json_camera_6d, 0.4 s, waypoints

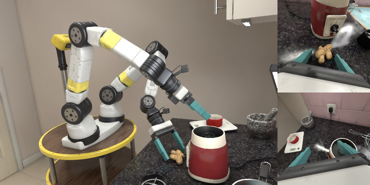R 242 74 849, 73 63 26, 15 22 -96, 110. L 159 267 938, 45 80 -40, -83 19 -53, 91. Camera 506, -8 -97 -23
{"right": {"position": [0.242, 0.074, 0.849], "rotation": [0.662, -0.747, -0.062, 0.153, 0.215, -0.964], "gripper": 0.110}, "left": {"position": [0.159, 0.267, 0.938], "rotation": [0.345, -0.567, -0.748, -0.826, 0.195, -0.528], "gripper": 0.091}}

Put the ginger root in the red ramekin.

{"right": {"position": [0.242, 0.074, 0.849], "rotation": [0.662, -0.747, -0.062, 0.153, 0.216, -0.964], "gripper": 0.110}, "left": {"position": [0.159, 0.267, 0.938], "rotation": [0.344, -0.567, -0.748, -0.826, 0.195, -0.528], "gripper": 0.051}}
